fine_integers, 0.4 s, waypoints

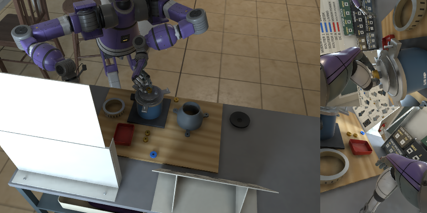R 442 -327 96, 0 0 -100, 98 18 0, 96, tips 15 -21 118, 21 115 118, 4 116 120, -13 117 116. L 498 -28 173, 75 34 -57, -41 91 0, 10, tips 16 -30 123, 15 -66 125, 6 -44 69, -10 -40 61. Base. Camera 1389 -338 1148, -60 25 -76, 38 93 1
44232,-32727,9565,20159,24077,28,9600,1520,-2149,11788,2145,11510,11845,356,11581,11995,-1273,11676,11574,49788,-2769,17330,-4615,21406,2390,957,1558,-3009,12345,1496,-6577,12485,627,-4353,6891,-991,-4025,6075,0,0,0

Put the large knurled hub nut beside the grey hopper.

44299,-32783,9553,20118,24088,-39,9600,1516,-2090,11768,2138,11447,11828,358,11584,11990,-1270,11680,11569,49713,-2954,17330,-5985,21188,3008,0,2259,-7652,9587,2632,-1711,9306,630,-4354,6500,-991,-4126,5684,-17,5,1
